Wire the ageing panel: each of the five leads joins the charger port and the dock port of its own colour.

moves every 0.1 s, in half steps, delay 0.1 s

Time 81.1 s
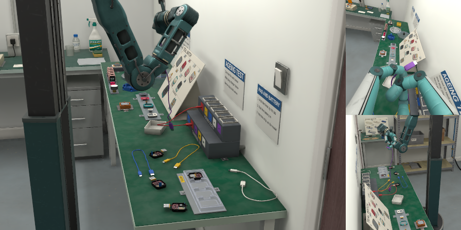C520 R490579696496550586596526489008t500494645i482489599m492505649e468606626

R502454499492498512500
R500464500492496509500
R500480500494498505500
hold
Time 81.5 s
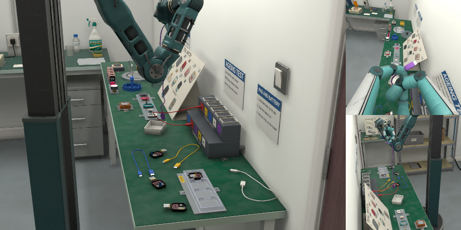C520 R490570695490555583594532490008t500494645i482489599m492505649e479600631

hold
hold
hold
hold
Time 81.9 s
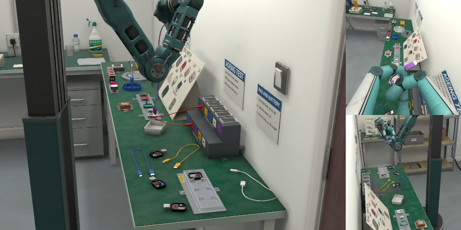C520 R490570695490555583594532489008t500494645i482489599m492505649e480599632

hold
hold
hold
hold
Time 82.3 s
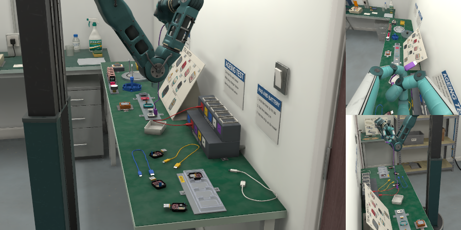C520 R490570695490555583594532489008t500494645i482489599m492505649e480600632

hold
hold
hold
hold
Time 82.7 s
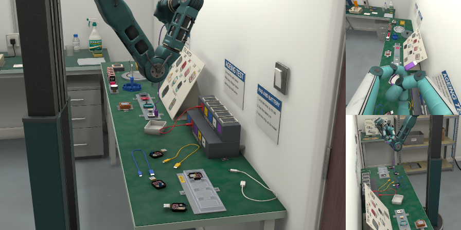C520 R490570695490555583594532489008t500494645i482489599m492505649e480600632

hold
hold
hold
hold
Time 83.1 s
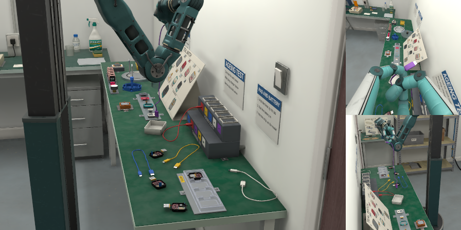C520 R490570695490555583594532489008t500494645i482489599m492505649e480600632

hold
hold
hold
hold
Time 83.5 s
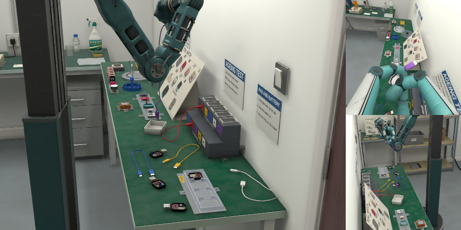C520 R490570695490555583594532489008t500494645i482489599m492505649e480600632

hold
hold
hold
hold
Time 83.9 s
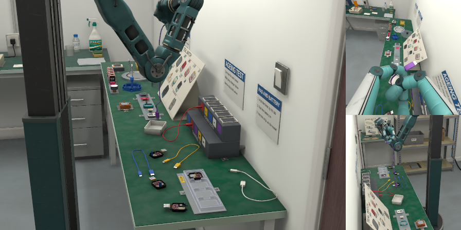C520 R490570695490555583594532489008t500494645i482489599m492505649e480600632

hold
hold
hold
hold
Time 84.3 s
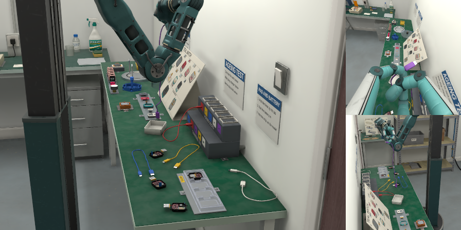C520 R490570695490555583594532489008t500494645i482489599m492505649e480600632

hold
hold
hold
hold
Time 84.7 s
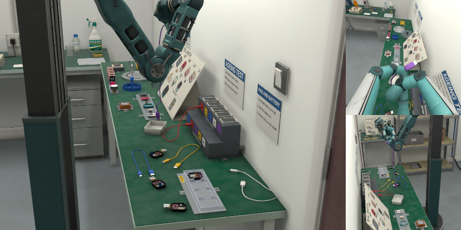C520 R490570695490555583594532489008t500494645i482489599m492505649e480600632

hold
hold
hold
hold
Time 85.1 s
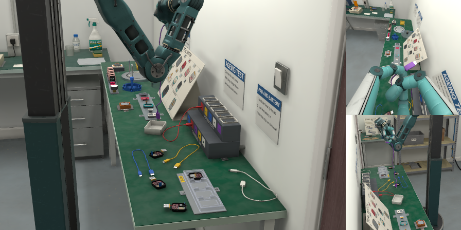C520 R490570695490555583594532489008t500494645i482489599m492505649e480600632

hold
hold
R497502497497500508500
R495504491492500515500
R493508485489500518500
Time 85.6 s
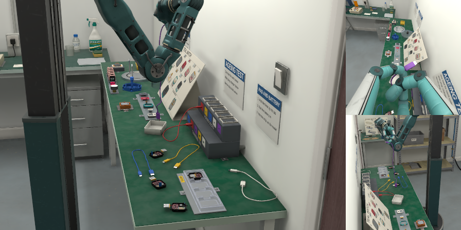C520 R490570695489556582593534489008t500494645i482489599m492505649e480600631

R490510482489498518500
R484512479490498519500
R482512476490500519500
R483512475489500518500
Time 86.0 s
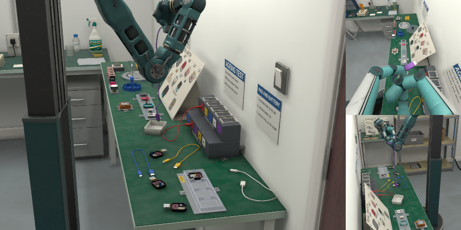C520 R488573691481560577588546486008t500494645i482489599m492505649e479600630

R484514472489500518500
R484516472489500518500
R482516473489500518500
R482514473489500518500
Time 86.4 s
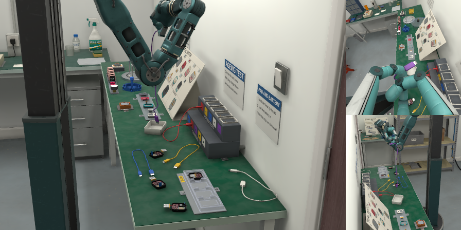C520 R484576685473563573581556482008t500494645i482489599m492505649e476602627

R483512475489500515500
R486512478489500515500
R487510482488500516500
R490508485488502516500
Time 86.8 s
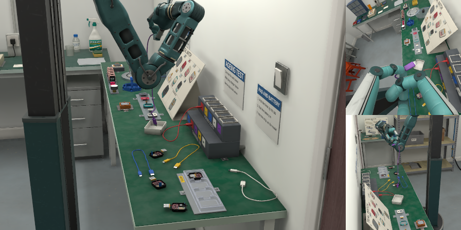C520 R480579680465565567574563477008t500494645i482489599m492505649e473604625

R492512488489504515500
R501530492494510508500
R509552492497518500500
R519572489499526496500
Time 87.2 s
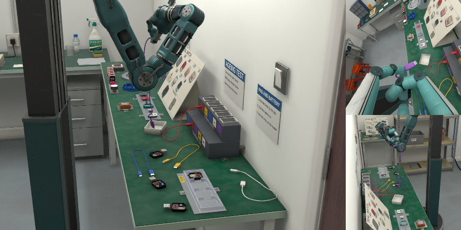C520 R478583677461566564566568469008t500494645i482489599m492505649e470605623

R530582482496530493500
R544580478496530490500
R559576473495530488500
R564576473494528490500
